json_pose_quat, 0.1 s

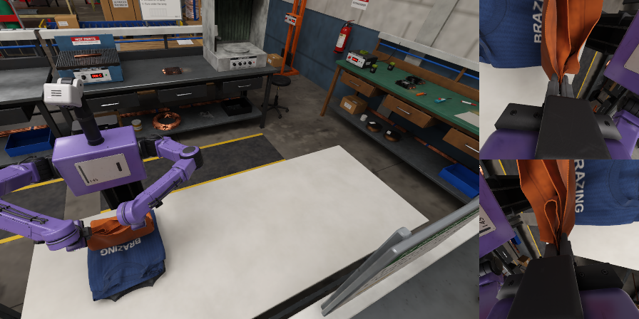R 427 -94 1061, -49 0 -87, 87 0 -49, 9. L 425 105 1061, -49 0 -87, -87 0 49, 7. Base. Camera 1061 200 1909, -65 36 -67, 43 90 7
{"right": {"position": [0.427, -0.094, 1.061], "rotation": [0.179, -0.684, -0.684, 0.180], "gripper": 0.009}, "left": {"position": [0.425, 0.105, 1.061], "rotation": [0.179, 0.684, -0.684, -0.179], "gripper": 0.007}, "base": [0.000, 0.000, 0.000]}

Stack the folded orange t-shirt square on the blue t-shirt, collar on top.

{"right": {"position": [0.445, -0.095, 1.043], "rotation": [0.188, -0.682, -0.683, 0.184], "gripper": 0.005}, "left": {"position": [0.442, 0.105, 1.043], "rotation": [0.186, 0.682, -0.683, -0.185]}}
